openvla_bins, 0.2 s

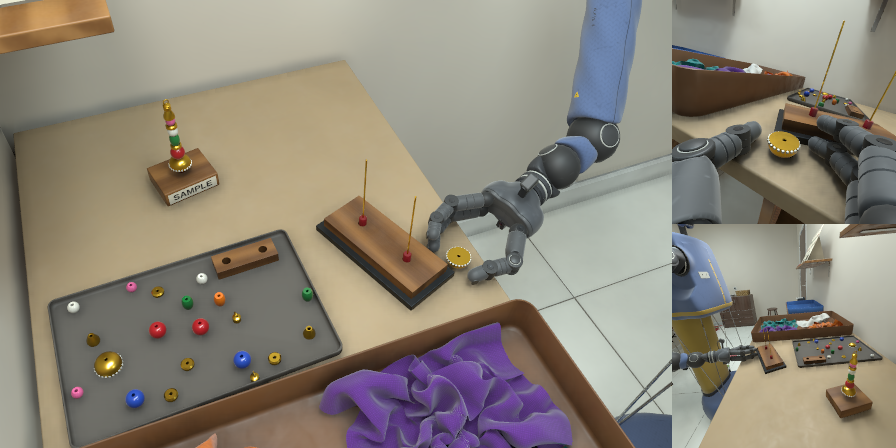R 195 50 1023, -72 57 -39, -69 -64 35, 65, tips 0 -40 177, 15 51 178, -15 43 177. Base. Camera 820, 1 -66 -75

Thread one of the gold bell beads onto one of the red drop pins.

128 128 128 128 128 128 104 128 128 128 128 128 128 128 127 129 128 128 128
